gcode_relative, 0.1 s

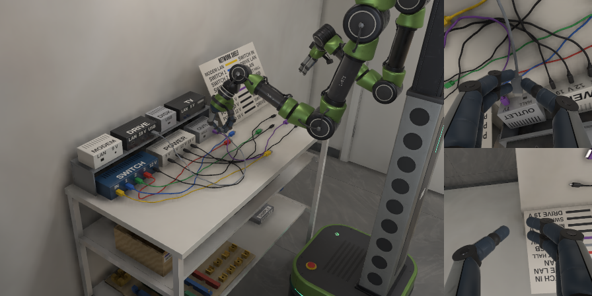R 497 -277 970, 44 0 -90, -1 100 0, 25, tips 0 -21 146, 12 20 146, -12 21 147. L 532 324 897, 5 -9 -99, 53 85 -5, 9, tips 0 12 143, 12 -13 146, -12 -14 146. Base. Camera -401 1611 1764, 50 -70 -51, -80 -60 3

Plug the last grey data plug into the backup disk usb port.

T1 G91 G1 X-0.1 Y0.3 Z0.1 A0.0 B0.0 C0.0 S24.9
T2 G91 G1 X18.7 Y17.4 Z5.6 A0.0 B0.1 C4.5 S0.0
